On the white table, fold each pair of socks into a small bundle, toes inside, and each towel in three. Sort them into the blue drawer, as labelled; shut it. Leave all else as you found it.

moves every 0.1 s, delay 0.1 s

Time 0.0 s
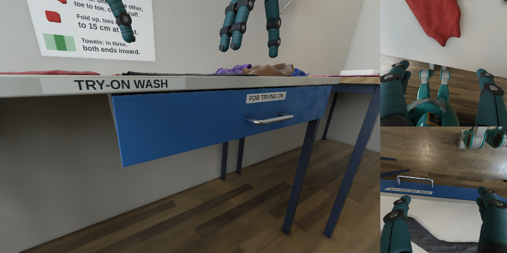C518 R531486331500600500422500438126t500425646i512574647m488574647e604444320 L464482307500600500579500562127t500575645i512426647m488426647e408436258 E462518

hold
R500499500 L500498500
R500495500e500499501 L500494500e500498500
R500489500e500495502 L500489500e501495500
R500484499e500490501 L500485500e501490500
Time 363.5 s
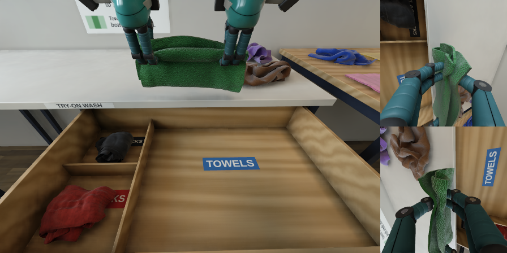C540 R525526345501589546499546411006t500481645i512504646m488506646e591476285 L480525345501589546501454589008t500519645i512494646m488494645e413463284 E500540

B500491500
B500493500
B500495500
hold
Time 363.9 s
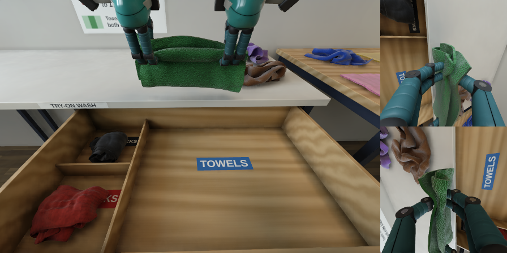C540 R525526345501589546499546411006t500481645i512504646m488506646e590476285 L480525345501589546501454589008t500519645i512494646m488494645e413463284 E500540

hold
hold
hold
hold
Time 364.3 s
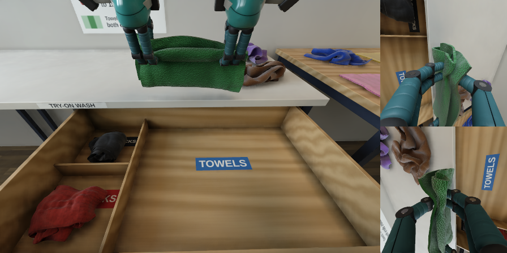C540 R525526345501589546499546411006t500481645i512504646m488506646e590476285 L480525345501589546501454589008t500519645i512494646m488494645e413463284 E500540

hold
R500500500500500500500 L500500500500500500500 E500505
E500516
E500525
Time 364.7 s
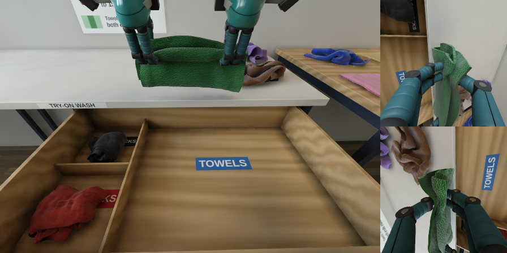C541 R525526345501589545499546411006t500481645i512504646m488506646e590475285 L480525345501589546501454589008t500519645i512494646m488494645e413463284 E500541

E500522
hold
hold
hold
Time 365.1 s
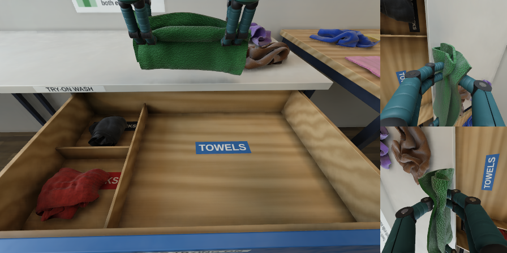C545 R525525346501589545499545411006t500481645i512504646m488506646e590474286 L480524346501589546501454589008t500519645i512494646m488494645e413461285 E500546

hold
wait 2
R500502495502500500500 L499502494502499500500
R499504489503499500500 L499504488503499500500
R499506487503498500500 L499506485503498500500
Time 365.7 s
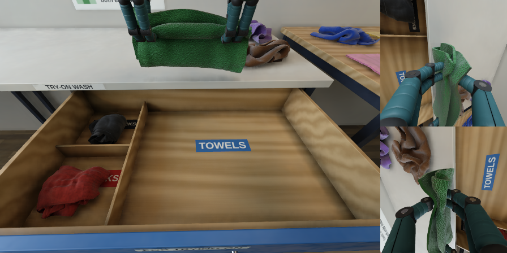C546 R524525344501588547500547412006t500481645i512504646m488506646e591474285 L480524343500588548500452588008t500519645i512494646m488494645e412462284 E500546

R499507488504498501500 L499507486503498500500
R499508490504499501500 L500509488504498500500
R499509492504499500500 L500510491504498500500
R500511495 L500511494
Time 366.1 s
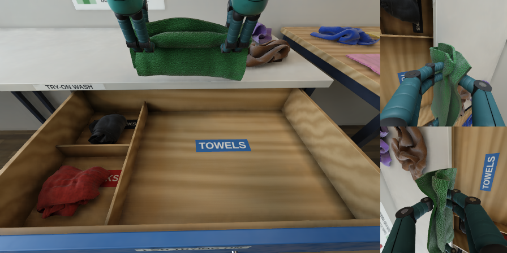C546 R524529339499585552502552415006t500481645i512504646m488506646e594477283 L479528338499585553498447585008t500519645i512494646m488494645e410464283 E500546

R500513497501499500500 L500513496
R500515498 L500516498
R500519498 L500519498
R500522498 L500521498
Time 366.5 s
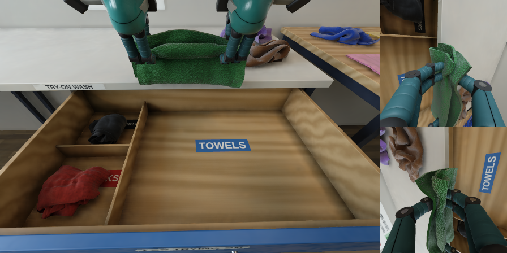C546 R524534338499585553502553415006t500481646i512504646m488506646e594481282 L480534337499585553498447585008t500519645i512494646m488494645e410469283 E500546

R500523499 L500523499
R500525499 L500525499e504512500
R500526499 L500526499501500500500
R500526500502500501500 L499526500503500500500
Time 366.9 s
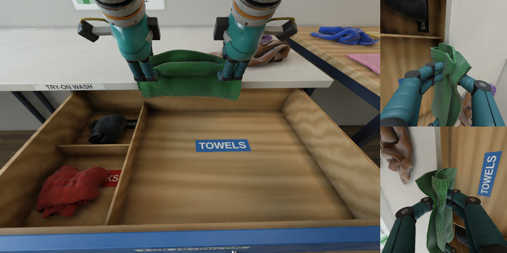C546 R524546338499585553503553415006t500481646i512504646m488506646e594487281 L480545337499585553498447585008t500519645i512494646m488494645e412474283 E500546

R500526500504500501500 L500527500504500500500
R500526501505500500500 L500526500504500500500
R500526501505500500500 L499526501505500500500t500475488
R500526501505500500500 L500526501505500500500
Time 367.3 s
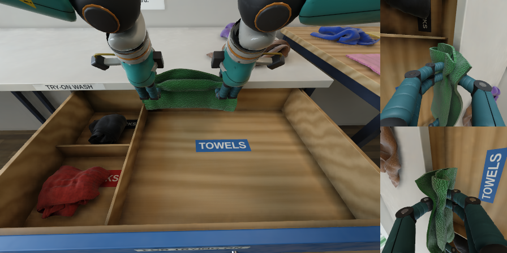C546 R524556338498582557502557418006t500481646i512504646m488505646e593494279 L479556337498582557498443582008t500519646i512494646m488494645e413483282 E500546

R500525500504501500500 L500525500505500500500e505516497
R500523497503501500500 L500523496
R500522493 L500522493502500500500
R500520489 L500521489
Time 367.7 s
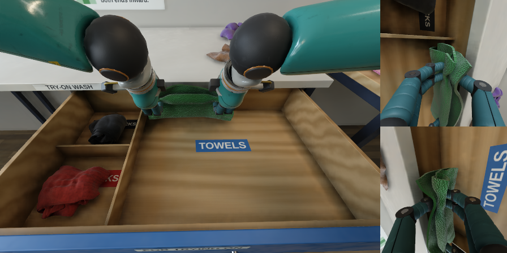C546 R524567337499579561502561421006t500481646i512504646m488505646e591500276 L480566336498579561498439579008t500519646i512494646m488494645e415490280 E500546

R500519487 L500519487
R500516486 L500516486
R501515486 L500514486m500516493
R501513486 L500513486
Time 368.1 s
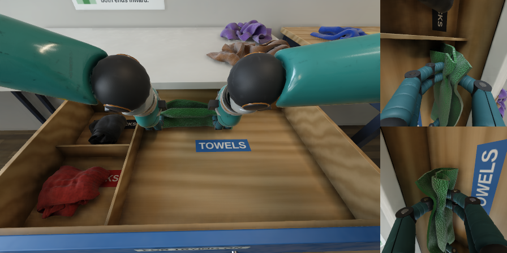C546 R524575332499579561502561421006t500481646i512504646m488505646e591505273 L480574331498579562498438579008t500519646i512495646m488494645e415495278 E500546

R500512487 L501512486
R500510487 L500511487e501506498
R501509487 L500509488
R501508488 L501508488
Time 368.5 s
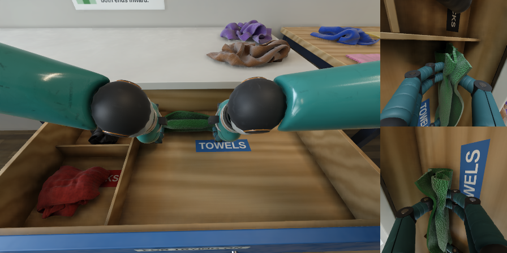C546 R524580326498579561502561421006t500481646i512504646m488505646e592508271 L480579325498579562498438579008t500519646i512495646m488495645e415498277 E500546

R501507489 L501507488
R500507489 L500507489e502502500
R500506490 L500506490e504497503
R500503494 L500503494e503497502
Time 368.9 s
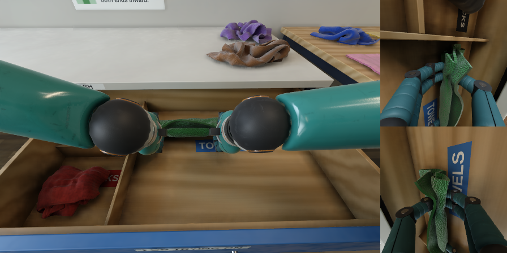C546 R524583321499579561502561421006t500481646i512504646m488505646e593511269 L480582320498579562498438579008t500519646i512495646m488495645e416499277 E500546

R500501498
hold
hold
hold
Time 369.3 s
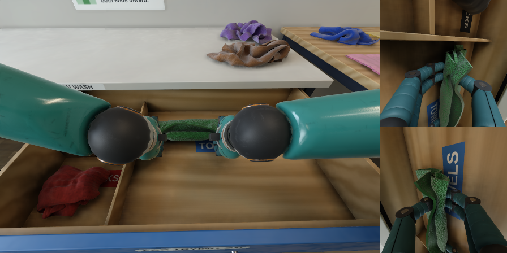C546 R524584320499579561502561421006t500481646i512504646m488505646e593511268 L480583319498579562498438579008t500519646i512495646m488495645e416499277 E500546

hold
R501499498499500500500 L500499499499500500500i500517492
R501499497497500500500t500517492i500492495m500492495 L500499497497500500500t500483492i500507495m500506496
R500499497497500500500t500498498i500514500m500513500 L500499496496500500500t500502498i500487500m500486501
R500499496497500500500t500483500i500530501m500527501 L500499496496500500500t500517500i500476501m500476502
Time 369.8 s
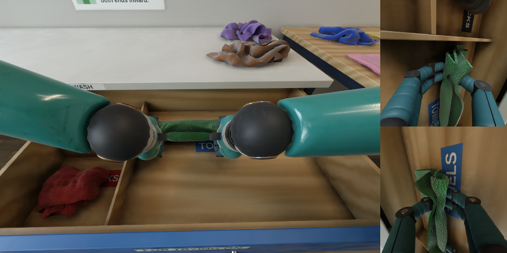C546 R524583319499581559502559419009t500481645i512506646m488508646e593510269 L480583318498581559498441581011t500519645i512492645m488491645e416498277 E500546

R500499496496500500500t500480500i500528501 L500499496496500500500t500520500i500470501m500470501
R500499497496500500500t500481501i500526500m500525500 L500499496496500500500t500520501i500474501m500475500
R500499497496500500500t500492500i500512499m500513499 L500499497497500499500t500508500i500487500m500487499
R500499496496499500500t500498500m500506499 L500499497497499499500t500502500i500496500m500496500
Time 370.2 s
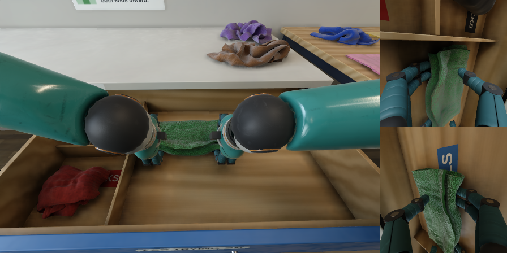C546 R525583317499584554502554416058t500461646i512536647m488536647e593509270 L480582316499584554498446584061t500540646i512462647m488462646e415497277 E500546

R500499496496499500500t500501500m500501500 L500499496496500500500
R500499497497500500500 L500499496496500500500t500499500i500501500m500501500
R500499497497500500500 L500499497496500500500t500499500
R500499496496500500500 L500499497496500500500
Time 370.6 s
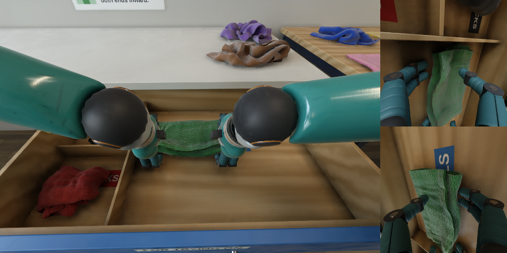C546 R525583315498587549503549413059t500462645i512537646m488537647e594508270 L480582314499587548497452587059t500539645i512463647m488463646e415496278 E500546

R500499496496500500500 L500499497496500500500
R500499496496500500500i500499500 L500499496496500500500
R500499497496500500500 L500499496496500500500
R500499497497500500500 L500499497497500500500
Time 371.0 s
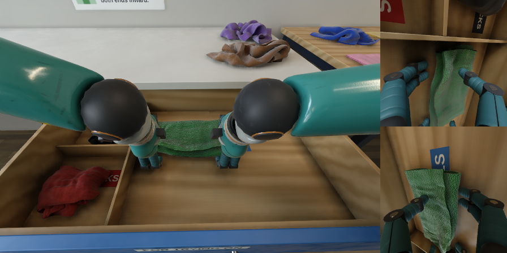C546 R525582314498590544503544410058t500462646i512537646m488537647e594507271 L480581312499590544497456590059t500538645i512463647m488463646e414495278 E500546

R501500498498500500500 L500500498498500500500
hold
hold
hold
R500492499498500500500 L499492500498500500500
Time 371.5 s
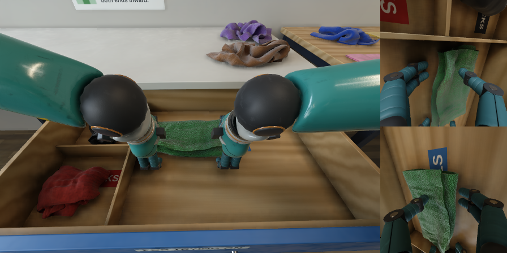C546 R525582313498590543502543410058t500462646i512537646m488537647e594506271 L480581312499591542497458591059t500538645i512463647m488463646e414494278 E500546

R500485499496500500500 L499484499497500500500
R500482499495500499500 L500481499496500500500e497483506
R500484499495500499500 L499483500494500500500
R500488504495500500500 L498488505494500500500
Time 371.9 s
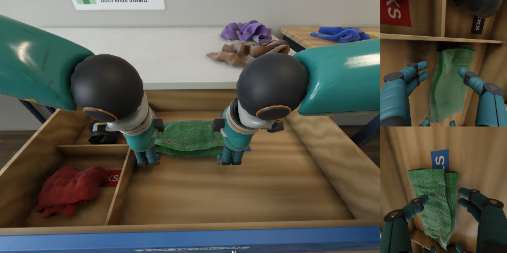C546 R525576313499593537503537407058t500462645i512537646m488537647e595502274 L480575311499593538498462593059t500538645i512463647m488463646e413488280 E500546

R501494511494500500500 L498493511495500500500
R501498522494500500500 L497497521495500500500
R500498530495500500500 L496498530495500500500
R499499527496500500500 L496500528495500500500
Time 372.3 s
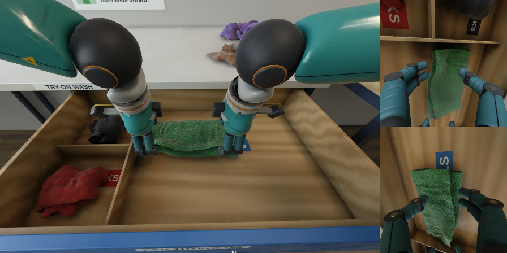C546 R525573321499596529502529404058t500462646i512537646m488537647e592498277 L478572320499596529497471596059t500538645i512463647m488463646e414485282 E500546

R500502518496500500500 L497502519496500500500
R500507510 L498507510
R500512505 L499513504
R500517501 L499518501
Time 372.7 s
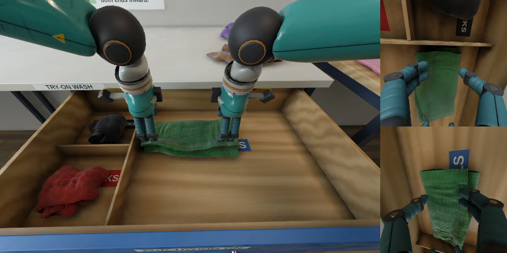C546 R525575326499597526502526403058t500462646i512537646m488537647e588499278 L477574325499597526497474597059t500538645i512463647m488463646e416486282 E500546

R500517501 L500518501
R500510500 L500512500
R500503500
L500500500
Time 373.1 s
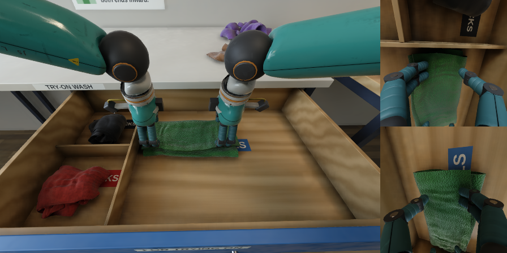C546 R525581327499597526503526403058t500462646i512537646m488537647e587501278 L477580325499597526497474597059t500538645i512463647m488463646e417489282 E500546

hold
hold
R500501500
hold
R500501500 L500501500
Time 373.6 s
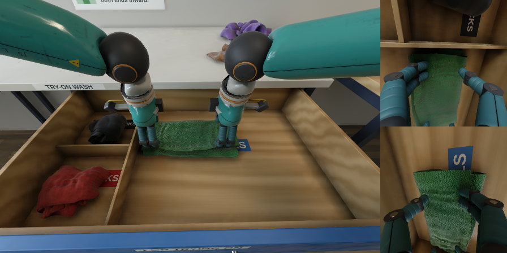C546 R525581327499597526502526403058t500462646i512537646m488537647e587501278 L477580325499597526497474597059t500538645i512463647m488463646e417489282 E500546

R500501500
R500502500 L500502500
R500502501
L500501501
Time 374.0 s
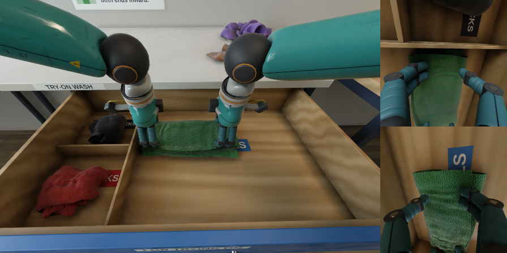C546 R525582327499597526502526403058t500462646i512537646m488537647e587501277 L477581325499597526497474597059t500538645i512463647m488463646e418490282 E500546

R500501500 L500501501
hold
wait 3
R500501501
Rm500499500 L500501500
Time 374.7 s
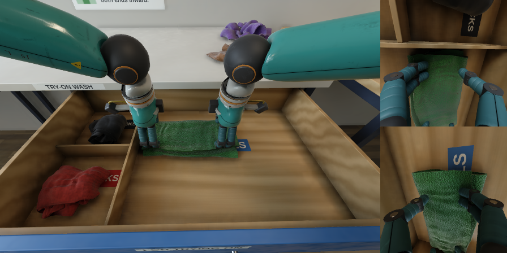C546 R525582327499597526502526403058t500462646i512537646m488537647e587501277 L477581326499597526497474597059t500538645i512463647m488463646e418490282 E500546

hold
R500501500 Lm500500501
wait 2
Ri500500501
hold
R500501502i500501501 L500501502
R500501504 L500501504
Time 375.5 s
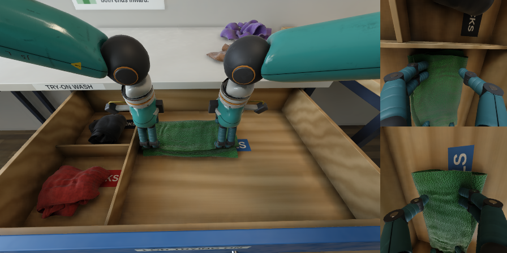C546 R525583327499597526502526403058t500462646i512537647m488537647e586502277 L477581326499597526497474597059t500538645i512463647m488463647e418490282 E500546

R500500506 L500500506m500500499
R500500506 L500499506
R499500506 L499500506
R499500506i500500499 L499500507
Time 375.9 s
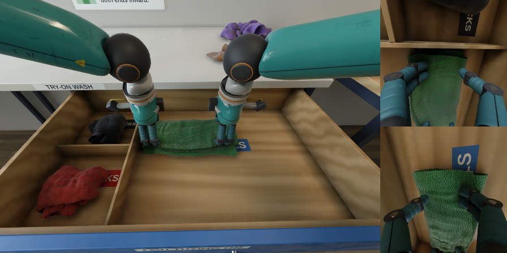C546 R525582330499597526502526403058t500462646i512537647m488537647e585501278 L477581328499597526497474597059t500538645i512463647m488463646e419490282 E500546

R500500506 L500500506i500501500
R500500506 L500500506
R500500505 L500500505
hold
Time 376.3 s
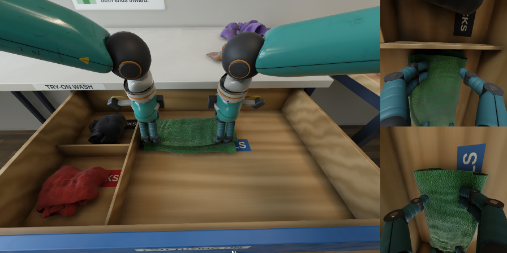C546 R525582332499597526502526403058t500462646i512537646m488537647e584501279 L477581331499597526497474597059t500538645i512463647m488463646e420490282 E500546

Ri500499500
hold
Lm500501501
R500501502 L500500502
R500501505 L500501504
R500501507 L500501507
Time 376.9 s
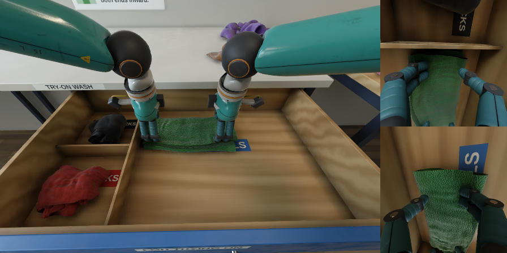C546 R525582333499597526502526403058t500462646i512537646m488537647e583501279 L477581331499597526497474597058t500538645i512463647m488463647e420490282 E500546

R500501507 L500501507i500499500
R499501507 L500500507
R499500507 L499500507
R500500507 L499500507m500501499
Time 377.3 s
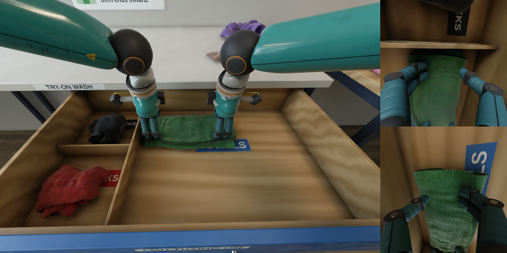C546 R525582336499597526502526403058t500462646i512537646m488537647e581501280 L477581334499597526497474597059t500538645i512463647m488463647e422490283 E500546

R500501507i500500501 L500500507
R500501506 L500500506
R500500503
Ri500499500 Lm500499500
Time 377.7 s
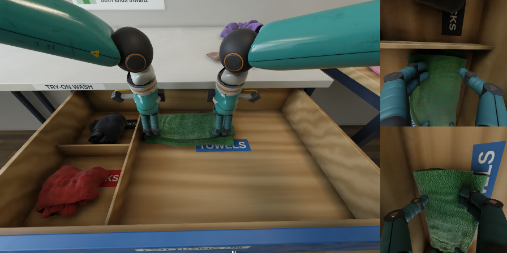C546 R525582338499597526502526403058t500462646i512537647m488537647e580501280 L477581337499597526497474597058t500538645i512463647m488464646e423490283 E500546

Li500501500
hold
R500496498 L500496498
R500488496500499500500 L501489496
R500482494500500500500 L501483494
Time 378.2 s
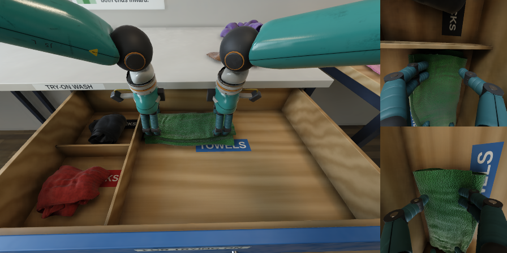C546 R525580337499597526503526403058t500462646i512536647m488537647e582499280 L477579336499597526497474597058t500538645i512463647m488463646e421489283 E500546

R500479492 L500481492499501500500
R500478491499504500500i500501500 L499479491498502500500
R502475490498508500500 L498476490498504500500
R503473488497511500500 L497474488497505500500
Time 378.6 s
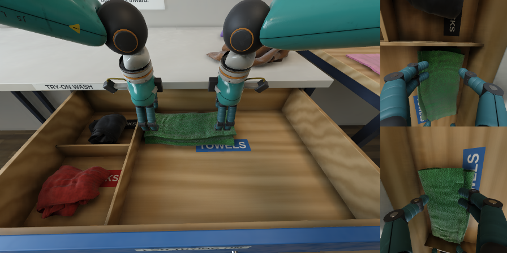C546 R525570333500597525497525403058t500462646i512537647m488537647e586495281 L477570332500597524501476597058t500538645i512463647m488463646e417483283 E500546

R505471487496512500500 L494473486496506500500
R506470486496513500500 L492471486497507500500
R508470486496514500500 L490471485496507500500
R509472486496515501500 L490472486496508500500
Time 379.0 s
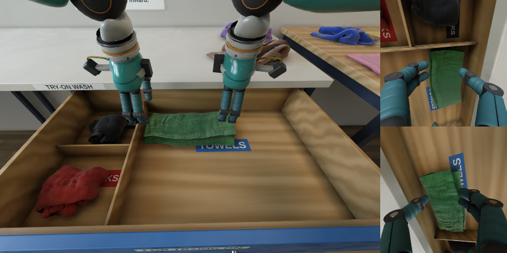C546 R528556326505598518475519405058t500462646i512537647m488537647e590490281 L473556325502598519512481598058t500538645i512463647m488463646e409475282 E500546

R510476488497516501500 L489475488496511501500
R511479489497517501500 L489476490496514502500
R512480490497518502500 L488476491497515502500e488479495
R514481490497518503500 L488477491497516502500
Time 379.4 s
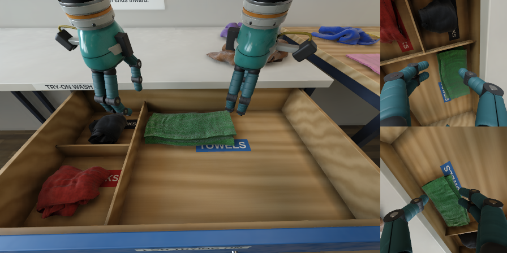C546 R532547322506599514454515413058t500462646i512537647m488537647e595487280 L469546320503599514529485594058t500538645i512463647m488463646e402467279 E500546

R515482489497518502500 L487478491496517502500
R516483490497518502500 L487480491496517502500
R516484491497518502500 L486481492497516502500
R517487492498517502500 L486483493497515502500
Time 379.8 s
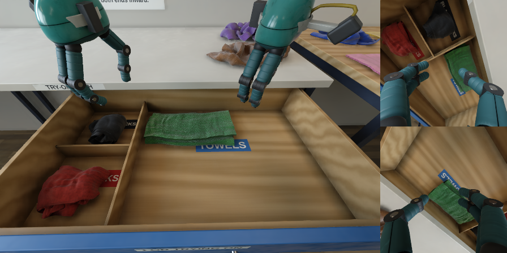C546 R539540317505600508431510428058t500462646i512537647m488537647e601485278 L463537316503600509552491585058t500538645i512463647m488463646e397460276 E500546

R518488494498516502500 L487484494497515502500
R517490495498515502500 L487487495497514501500
R517491495498515502500 L488489496498513501500
R516494496498513502500 L488491497498512502500
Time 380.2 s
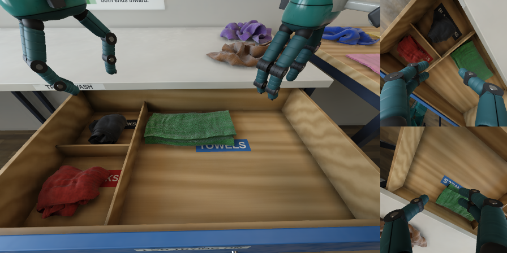C546 R547535315503600505416505446058t500462646i512537647m488537647e608483274 L457531314503600505569495572058t500538645i512463647m488463646e393456273 E500546

R516495497498512502500 L489492497498511502500
R515496498498511501500 L490494498498510501500
R514497498498511501500 L490496498498510501500
R513499499498510501500 L490497499498509501500
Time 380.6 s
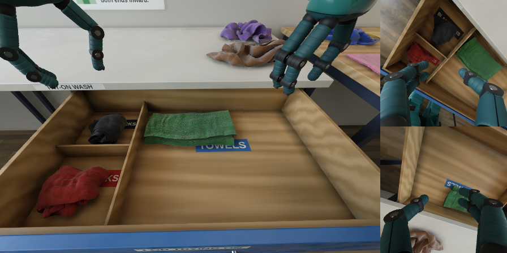C546 R553533313502600501408502461058t500462646i512537647m488537647e613482271 L453529313501600502580498560058t500538645i512463647m488463646e391454271 E500546

R513499500499509501500 L491498499498508501500
R510499500499507501500 L493498500499506501500
L496499500
hold
